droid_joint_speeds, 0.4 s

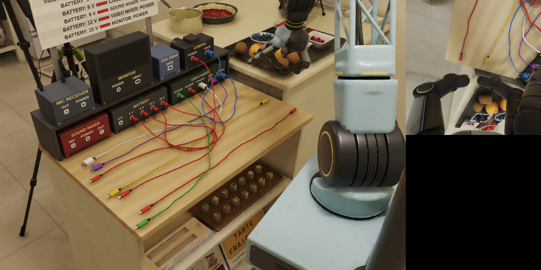R joints 54 26 2 110 -1 33 -60, 463 -526 188, 11 -15 -98, 98 15 9, 14, tips 0 -20 158, 30 125 157, 0 18 160, -30 125 157. Torso joints 493. Camera -56 687 832, 48 -65 -59, -81 -59 0

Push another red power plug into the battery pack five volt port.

[-0.09, 0.20, -0.23, 0.07, 0.07, -0.26, 0.47, 0.91, 0.000, 0.000, 0.000, 0.000, 0.000, 0.000, 0.000, 0.000, 0.000, 0.000, 0.000, 0.000, 0.000]
